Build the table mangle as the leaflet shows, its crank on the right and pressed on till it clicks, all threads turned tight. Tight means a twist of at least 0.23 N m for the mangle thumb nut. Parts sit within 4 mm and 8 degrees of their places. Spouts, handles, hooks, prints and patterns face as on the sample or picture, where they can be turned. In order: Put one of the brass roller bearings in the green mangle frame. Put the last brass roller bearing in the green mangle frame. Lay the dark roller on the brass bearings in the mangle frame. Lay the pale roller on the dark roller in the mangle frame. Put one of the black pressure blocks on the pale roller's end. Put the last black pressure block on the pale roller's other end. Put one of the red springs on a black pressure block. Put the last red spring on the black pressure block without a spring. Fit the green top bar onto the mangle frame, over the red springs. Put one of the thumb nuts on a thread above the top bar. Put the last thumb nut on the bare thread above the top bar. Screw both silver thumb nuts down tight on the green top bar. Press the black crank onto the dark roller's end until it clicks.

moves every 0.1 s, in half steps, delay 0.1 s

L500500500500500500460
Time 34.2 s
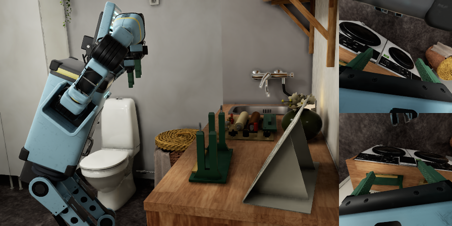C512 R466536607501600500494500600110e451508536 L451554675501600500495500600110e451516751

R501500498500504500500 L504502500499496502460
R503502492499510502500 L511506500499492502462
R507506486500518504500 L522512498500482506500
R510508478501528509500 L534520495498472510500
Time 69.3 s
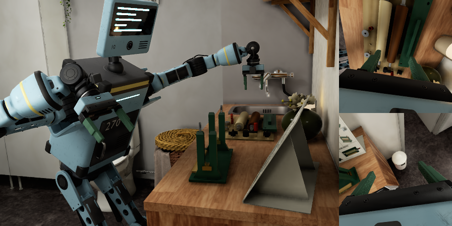C512 R462562477558571459442500418110e360555496 L610574703501600500595499468072e536540715

L498558499
L499536497
L500516500
L500504500
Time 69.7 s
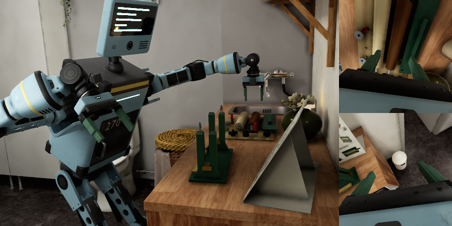C512 R462562477558571459442500418110e360555496 L610587703501600500595499468072e535545719

hold
hold
L502512501500500500484
L501530503
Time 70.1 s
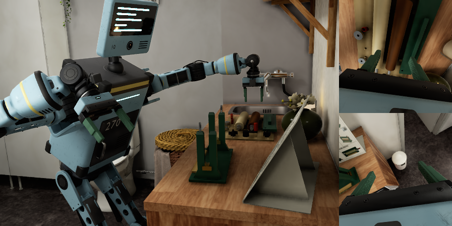C512 R462562477558571459442500418110e360555496 L610588703501600500595499468072e535546720

L502554505499500502500
L502570505
L503572503499498502500
L501564503
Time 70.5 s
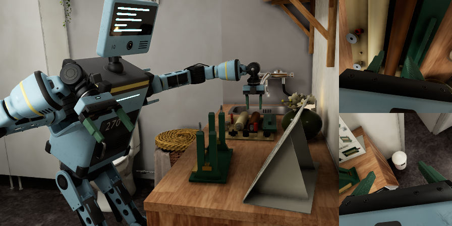C512 R462562477558571459442500418110e360555496 L610601704500600500595500468056e535550720

L500554500
L500546500
L500538500
L500530500
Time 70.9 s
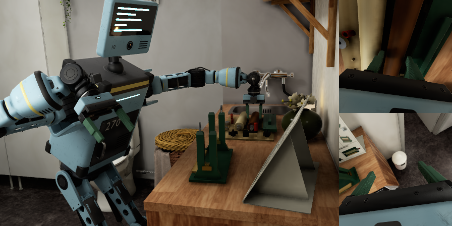C512 R462562477558571459442500418110e360555496 L610612704500600500595500469056e535554720

L500524500
L500518500
L500510500
Le500496500
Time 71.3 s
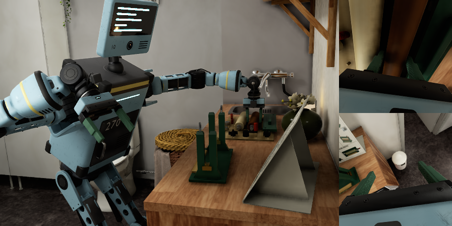C512 R462562477558571459442500418110e360555496 L611617704500600500595500469056e535556720

hold
hold
hold
L500500500500500500484
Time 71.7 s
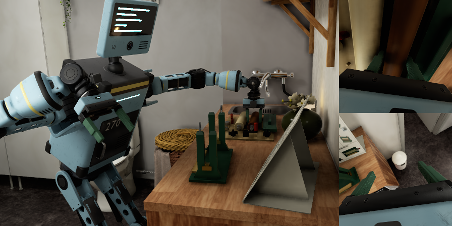C512 R462562477558571459442500418110e360556496 L610617704500600500595500469056e535556720

hold
hold
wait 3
L500482500
L500462500
